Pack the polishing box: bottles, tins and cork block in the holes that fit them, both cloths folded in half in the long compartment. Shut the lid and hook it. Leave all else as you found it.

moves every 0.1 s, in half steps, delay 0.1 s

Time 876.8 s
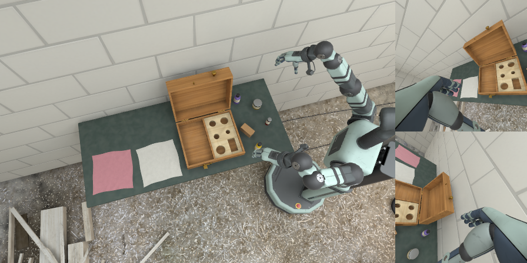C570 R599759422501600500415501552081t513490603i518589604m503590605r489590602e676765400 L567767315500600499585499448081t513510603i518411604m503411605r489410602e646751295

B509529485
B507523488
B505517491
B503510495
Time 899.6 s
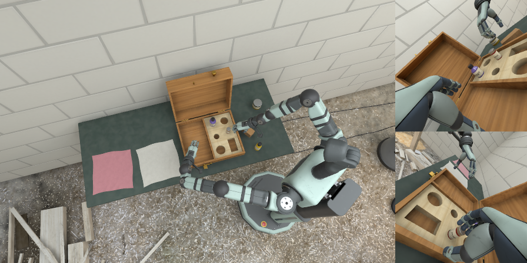C570 R563882387495600499400495498049t513509605i518571606m503570606r490568603e633780393 L491881359511591539475540412081t513510603i518411604m503411605r489410602e525821289

R594506448499458504500
R594504448501458506500
R589504451501460506500r500501500
R579504456499464504500
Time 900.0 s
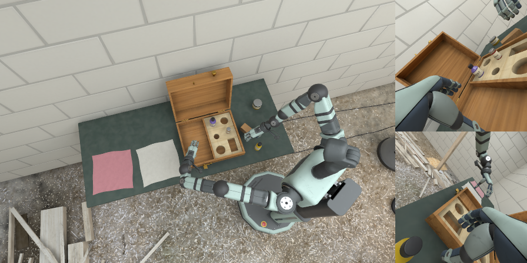C570 R582883376492600497406492468058t513504605i518575606m504574606r489575602e643778399 L491881359511591539476540412081t513510603i518411604m503411605r489410602e525821289

R562504468499472504500
R545502477499480502500
R526502487500490500500
R509500495500496500500
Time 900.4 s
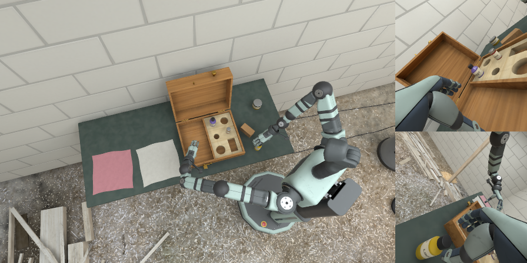C570 R594884369491599495413490451058t512504605i518575606m504574606r489575602e649778402 L491881359511591539476540412081t513510603i518411604m503411605r489410602e525821289

hold
hold
R505522504t500501500m500498500r500498500
R508546506t500504500i500497500m500495500r500495500
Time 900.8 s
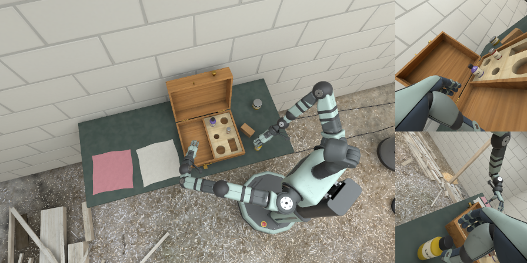C570 R594884369491599495414489450058t512504605i518575606m504574606r489575602e650778403 L491881359511591539476540412081t513510603i518411604m503411605r489410602e525821289

R506560505r500495500
R502560504t500504500m500496500r500496500
R503554500t500504500i500497500
R503544500
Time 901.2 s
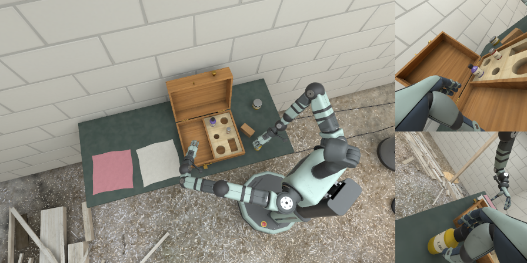C570 R595897370491599495414490450050t513508605i518572606m504569606r490570602e645789407 L491882359511591539476540412081t513510603i518411604m503411605r489410602e525821289

R503524500i500497500r500499500
Rt500504499i500499499m500498499
Rt500500499m500500499
Rt500502500i500499500m500498500r500498500
Rt500507500i500495500m500497500r500495500
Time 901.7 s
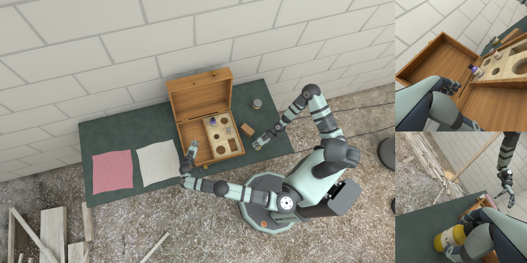C570 R595901370491599495414489450044t513512604i518569605m504567605r490569602e643795409 L491881359511591539476540412081t513510603i518411604m503411605r489410602e525821289

Rt500503500i500497500r500497500
Rt500504500i500495500m500495500r500495500
Rt500505500i500493500m500493500r500493500
Rt500509500i500490500m500490500r500491500
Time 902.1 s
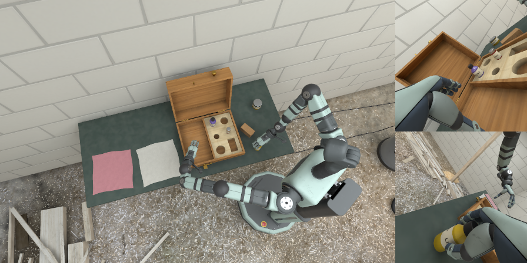C570 R595901370491599495414489450034t513517604i518564605m504563605r490563602e643795409 L491881359511591539476540412081t513510603i518411604m503411605r489410602e525821289

Rt500499500i500489500m500501500r500490500
Rt500506499i500499499m500499499r500498500
Rt501514496i499497498m500498498
Rt501516497m500496499
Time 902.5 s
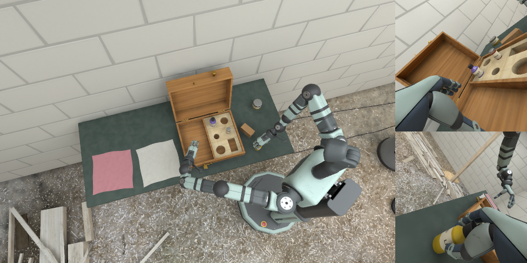C570 R595901370491599495414490450031t512517605i518560605m504561605r490555602e643794409 L491881359511591539476540412081t513510603i518411604m503411605r489410602e525821289

R503494500t501512498i500494499m500496499
R503470500t501511498i500492499m500494499r500499500
R498442499
R480422502500502500500e523434475
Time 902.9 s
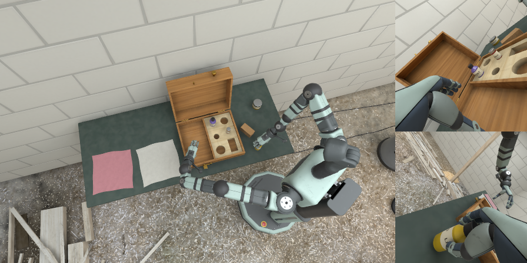C570 R595898370491599495414490450030t513519604i518561605m503561605r490556602e644792408 L491882359511591539476540412081t513510603i518411604m503411605r489410602e525821289

R457420509500506500500t501513497e514436467
R431442519500508500500t501515496i499491498
R411470523500510500500t501517496i499490498m500494498
R400488525500510500500t501518495m500493498
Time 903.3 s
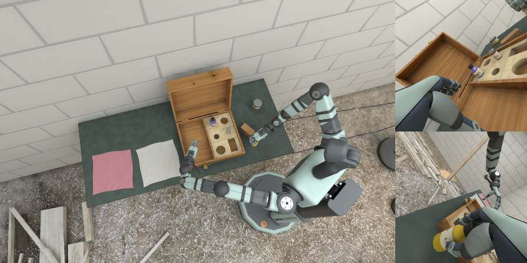C570 R583884373491599496412490454030t513519604i517561605m503561605r490555602e646780402 L491881359511591539476540412081t513510603i518411604m503411605r489410602e525821289

R399494526500510500500
R400494527499510502500
R403494527500512503500 L507496498
R403494527502512501500
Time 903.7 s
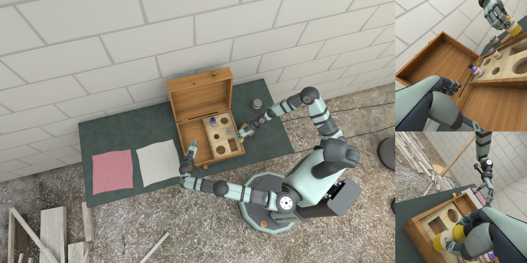C570 R561883379491599496408490462029t513519604i517561605m503561605r490555602e635783398 L490882359511591539476540412081t513510603i518411604m503411605r489410602e525821289

R402494526502512501500
R400494527500512500500t500517495
R403498527500510500500
R413506525502510501500
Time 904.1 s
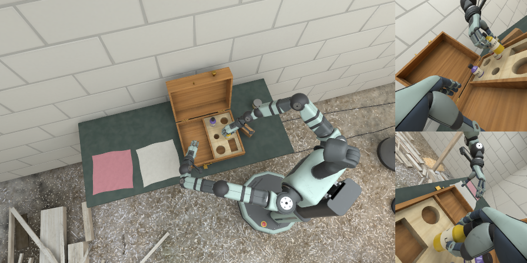C570 R539882384491600496405490470029t513519604i517561605m503561605r490555602e624791393 L490882359511591539476540412081t513510603i518411604m503411605r489410602e525821289

R427518520500508503500
R455528515500506503500
R484534507
R499520502
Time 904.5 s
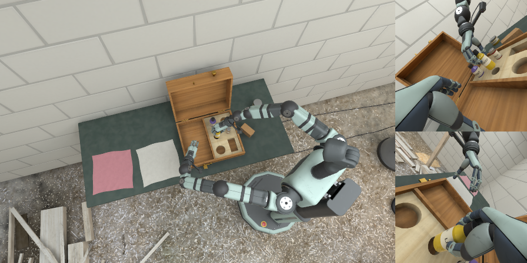C570 R526888388490599497404490474029t513519604i517561605m503561605r490555602e615804390 L490882359511591539476540412081t513510603i518411604m503411605r489410602e525821289

hold
R503498500
hold
hold
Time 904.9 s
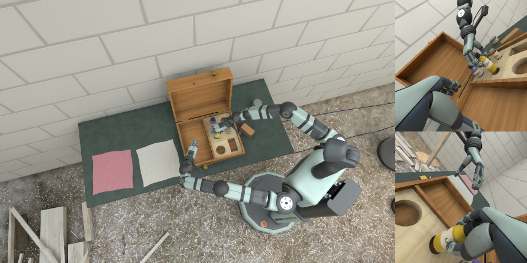C570 R525890388490599497404489474029t513519604i517561605m503561605r490555602e615806389 L491881359511591539476540412081t513510603i518411604m503411605r489410602e525820289

R504506501502500501500
R506516499503500503500
R506524499
R503528500
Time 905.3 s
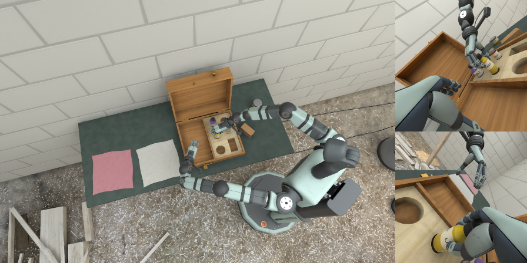C570 R526892388489599498404489474029t513519604i517561605m503561605r490555602e614807389 L490882359511591539476540412081t513510603i518411604m503411605r489410602e525821289

R503530500
R503526500t500517496m501493498
R506514499
R503502500
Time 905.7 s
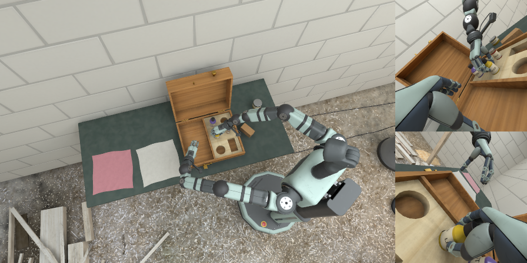C570 R525898388489599498404489474029t512519604i517561605m503561605r490555602e613812389 L490882359511591539476540412081t513510603i518411604m503411605r489410602e525821289

hold
hold
Rt500513497i500492498m500495498
R506498499t500504499i500497499m500498499
Rt500499500i500501500m500501500
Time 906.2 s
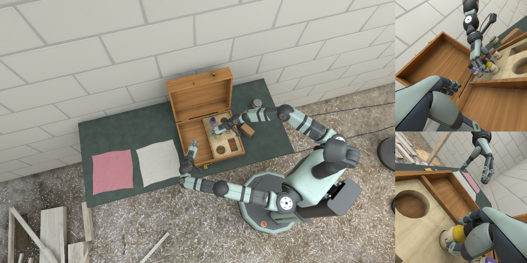C570 R525898388489599499404489474030t512519604i517561605m503561605r490555602e613813389 L490881359511591539476540412081t513510603i518411604m503411605r489410602e525821289

R504496501r500501500
R503494500i500501500m500501500r500502500
R503490500t500499500i500501500m500501500r500502500
R504468498t500497500i500503500m500503500r500504500
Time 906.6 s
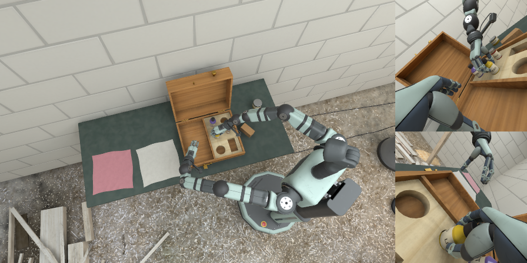C570 R526898388489599498404489474033t512517604i517562605m503563605r490556602e613813389 L490882359511591539476540412081t513510603i518411604m503411605r489410602e525821289

R506442499i500502500m500502500r500503500
R519420502503496500500t500495500i500504500m500504500r500506500
R537418505506490499500t501493500i500507500m500507500r500511500
R566446510509482502500t501491500i500509500m500509500r500512500e542438524
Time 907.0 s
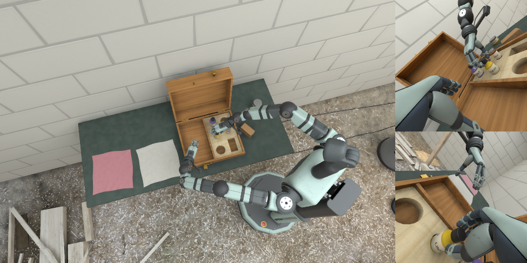C570 R527888388489599499404489473039t512514604i518565605m503566605r490561602e615803389 L490882359511591539476540412081t513510603i518411604m503411605r489410602e525821289

R591482515512476502500t501489500i500510500m500510500r500513500e549452532
R600508519514472501500t500490500i500509500m500509500r500511500
R600518519514472501500m500505500
R600522517514472501500
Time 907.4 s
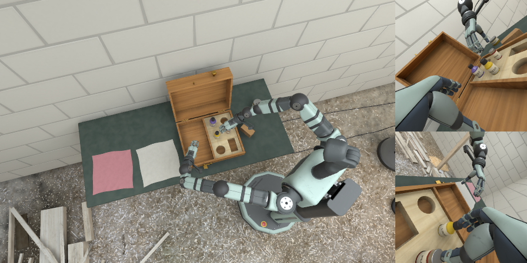C570 R543882392487599506410491457063t513502605i518577606m503578606r489577602e625791395 L491881359511591539476540412081t513510603i518411604m503411605r489410602e525821289

R600522517514472501500
R601522518514472501500
R599524518512472502500
R590528516512476502500
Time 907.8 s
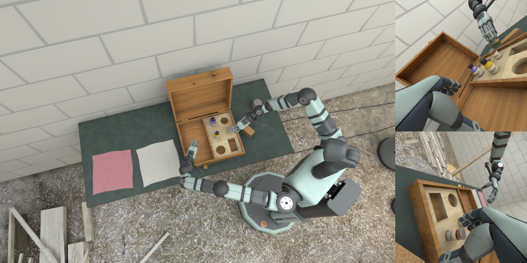C570 R564887396484598514421496439068t512499604i518580606m503579606r489580602e634786399 L490882359511591539476540412081t513510603i518411604m503411605r489410602e525821289

R574534514510480500500
R545538508507486501500
R520538504
R507522501
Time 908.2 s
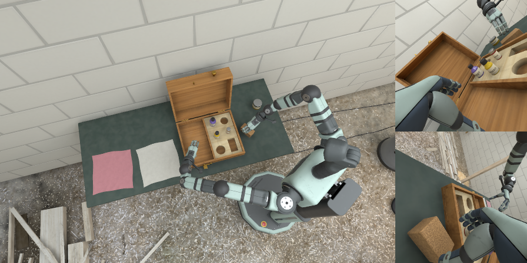C570 R579894399481597517431500428068t512499604i518580606m503579606r489580602e638787403 L491881359511591539476540412081t513510603i518411604m503411605r489410602e525821289

hold
R503498500
hold
R503502500t500502500i500499500m500499500r500499500
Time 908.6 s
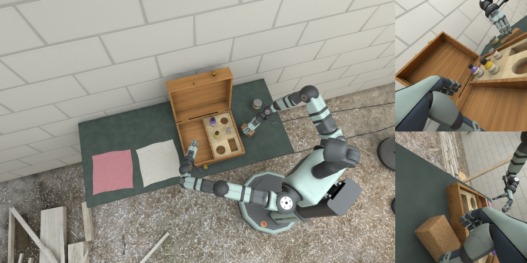C570 R579897399481597518431500427068t512499604i518580606m503579606r489580602e638789403 L491882359511591539476540412081t513510603i518411604m503411605r489410602e525821289

R503520503t500505500i500496500m500496500r500495500
R502538504500502500500t500505500i500496500
R502542504t500505500i500496500m500495500r500495500
R502534501t500503500i500499500m500499500r500496500
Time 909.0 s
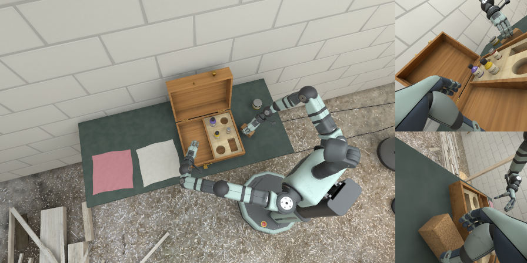C570 R580901399481597518431500428061t513503604i518576605m503576606r489576602e637793405 L491881359511591539476540412081t513510603i518411604m503411605r489410602e525821289

R503520500t500509500i500496500m500498499r500496500
Rt500502500i500498500m500497500r500498500
Rt500504500i500495500m500494500r500496500
Rt500505500i500493500m500492500r500493500
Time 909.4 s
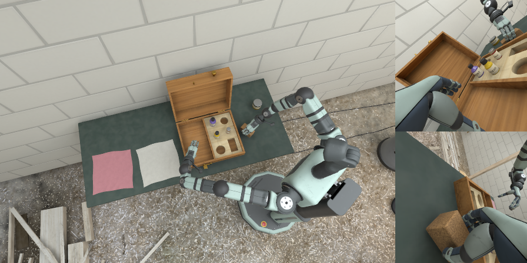C570 R579906400481597518431500428052t513509604i517573605m503573605r490572602e635797406 L491882359511591539476540412081t513510603i518411604m503411605r489410602e525821289

Rt500509500i500490500m500490500r500490500
Rt500511500i500489500m500489500r500489500
Rt500502500i500499500m500500499r500499500
Rt500511498i500498499m500500499r500499499
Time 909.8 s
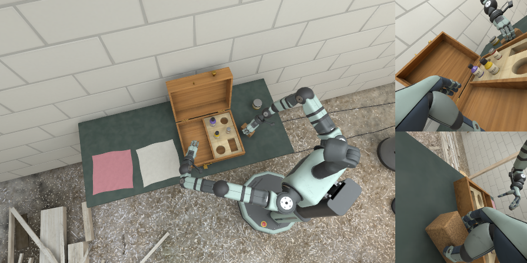C570 R579906400481597518431500428042t513510605i517565606m503565606r489564603e635797406 L491881359511591539476540412081t513510603i518411604m503411605r489410602e525821289

Rt501519497i500494499m500499499r500498499
R504494498t501520496i500491498m501495499r500497499
R504472498t500520496i500489498m501493499
R501446498e516462493
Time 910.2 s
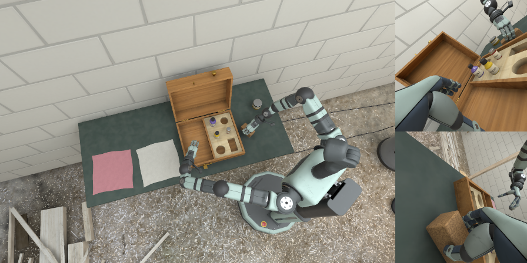C570 R580905400481597518431500428041t514512604i518566605m503566605r489565602e635797405 L491882359511591539476540412081t513510603i518411604m503411605r489410602e525821289

R497422495500502500500e523442485
R491410485500506497500r501497500
R472422467501516493500
R452446448500528490500
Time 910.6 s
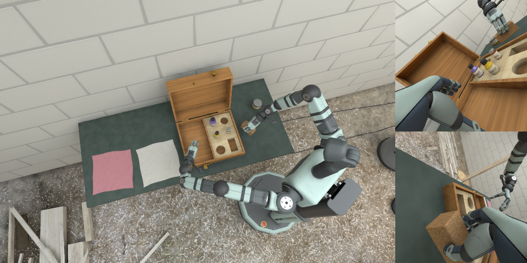C570 R578891399482597518429500429041t514512604i518566605m504566605r489565602e639785402 L491881359511591539476540412081t513510603i518411604m503411605r489410602e525821289

R435472434502536488500
R430492430500540487500
R429500429500540487500
R432504432500540487500
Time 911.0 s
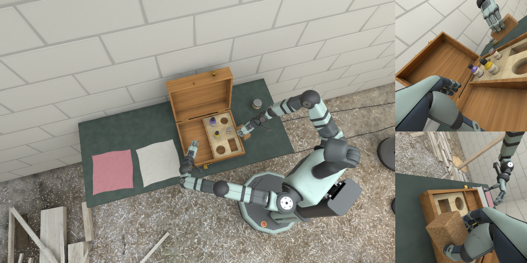C570 R566884386495597522415508448041t514512604i518566605m504566605r490566602e630777388 L491882359511591539476540412081t513510603i518411604m503411605r489410602e525821289

R441514439500534490500
R455528451501528493500e451538465
R474534471501518496500e468546498
R490534490e482542516
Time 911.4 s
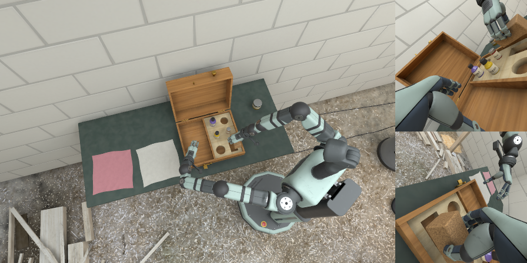C570 R553887373509597522405515471041t514512604i518566605m504566605r490566602e618781375 L490881359511591539476541412081t513510603i518411604m503411605r489410602e525821289

R500520500500502500500e490528515
R503506500t498520496
hold
hold
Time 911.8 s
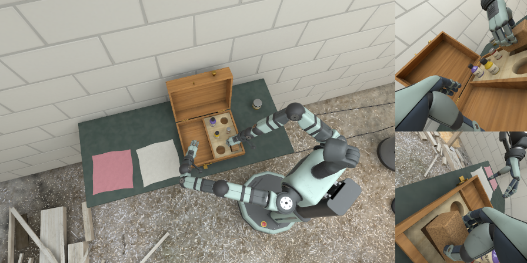C570 R552892372511597522405516475041t513512604i518566605m504566605r490566602e616786378 L491882359511591539476540412081t513510603i518411604m503411605r489410602e525821289

R502508501
R500518503500500497500
R502518501
R503514500e496520512
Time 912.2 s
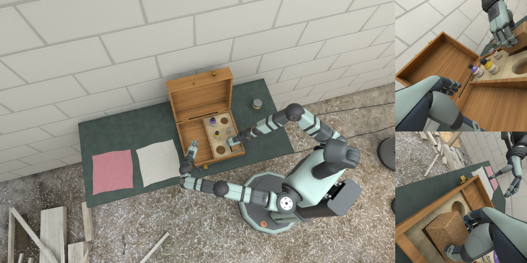C570 R551894372511597522405517475041t512512604i518566605m504566605r490566603e615788378 L491881359511591539476540412081t513510603i518411604m503411605r489410602e525821289

R499506502e499518517
R496502505e500516516
R496498505500500503500t501520496m500493498
R500500503501498506500
